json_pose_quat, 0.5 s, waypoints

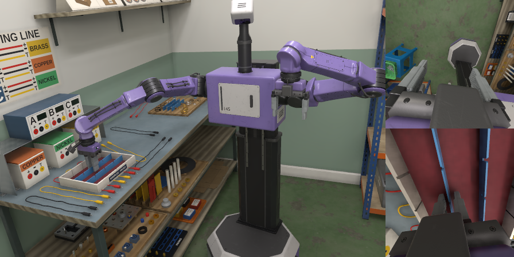R 555 -546 26, 0 0 -100, -13 99 0, 20. L 318 281 302, 0 0 -100, 0 -100 0, 94. Base. Camera 1418 585 714, -78 -51 -37, -52 85 -8
{"right": {"position": [0.555, -0.546, 0.026], "rotation": [0.002, 0.065, -0.998, 0.001], "gripper": 0.020}, "left": {"position": [0.318, 0.281, 0.302], "rotation": [0.000, -1.000, 0.000, 0.000], "gripper": 0.094}, "base": [0.000, 0.000, 0.000]}

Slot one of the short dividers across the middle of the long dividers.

{"right": {"position": [0.553, -0.546, 0.054], "rotation": [0.001, 0.065, -0.998, 0.001]}}
